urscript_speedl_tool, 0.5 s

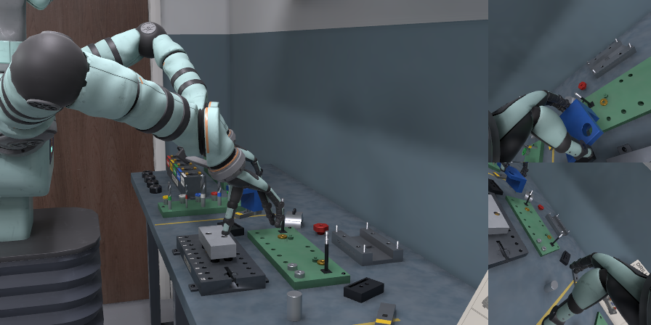R 10 316 992, 0 100 0, 86 0 51, 81, tips 13 -10 103, 18 89 104, 3 90 105. L -1 351 1425, 0 100 0, -83 0 -56, 66, tips 13 -1 105, 20 -79 106, 5 -79 105. Base. Camera 500, 0 20 98, 100 1 0

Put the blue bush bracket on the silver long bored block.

speedl(in_tool([0.003, 0.002, -0.001, 0.00, 0.00, 0.00]), a=5) # right
rq_move(0) # right
set_thumb([0.000, 0.000, 0.000]) # right
set_index([0.000, 0.000, 0.000]) # right
set_middle([0.000, 0.000, 0.000]) # right
speedl(in_tool([-0.003, -0.002, 0.001, 0.00, 0.00, 0.00]), a=5) # left
rq_move(93) # left
set_thumb([0.000, 0.000, 0.000]) # left
set_index([0.000, 0.000, 0.000]) # left
set_middle([0.000, 0.000, 0.000]) # left
set_base([-0.021, -0.094, 0.000])
